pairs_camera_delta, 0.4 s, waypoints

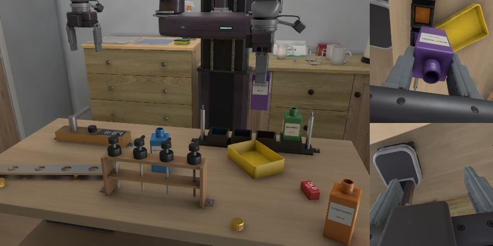R -355 -271 1193, 2 93 38, -94 -11 32, 94. L 210 -128 910, 3 93 37, -29 36 -89, 48. Base. Camera 453, -2 -93 -38

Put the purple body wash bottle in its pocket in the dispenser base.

R: position x=+0 y=+0 z=+0 rotation rx=-0.1 ry=+0.0 rz=+0.0 | L: position x=-39 y=+49 z=+61 rotation rx=+0.5 ry=-3.2 rz=-0.8 grip=-3
